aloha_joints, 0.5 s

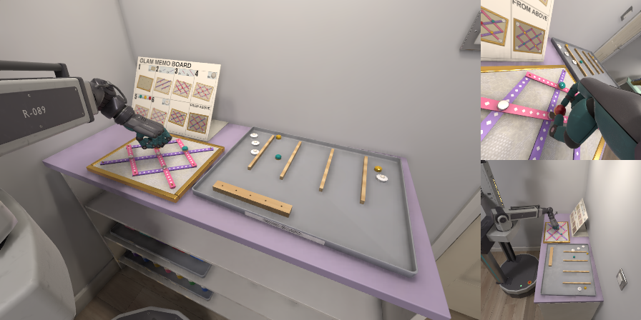R joints -38 76 25 -38 -79 99, 518 221 53, 1 0 -100, 61 -79 1, 2, tips 17 31 104, 18 64 105, 7 33 73, -8 28 67, -17 31 59. Torso joints 674. Base. Camera 124 -349 458, 69 42 -58, 51 -86 -1
[-0.657, 1.329, 0.025, -0.665, -1.380, 1.724, 0.03, 0.017, 0.031, 0.104, 0.018, 0.064, 0.105, 0.007, 0.033, 0.073, -0.008, 0.028, 0.067, -0.017, 0.031, 0.059, 0.674, 0.000, 0.000, 0.000]

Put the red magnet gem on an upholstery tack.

[-0.660, 1.326, 0.027, -0.653, -1.386, 1.731, 0.00, 0.018, 0.035, 0.103, 0.019, 0.060, 0.103, 0.007, 0.033, 0.073, -0.008, 0.028, 0.065, -0.016, 0.031, 0.060, 0.674, 0.000, 0.000, 0.000]
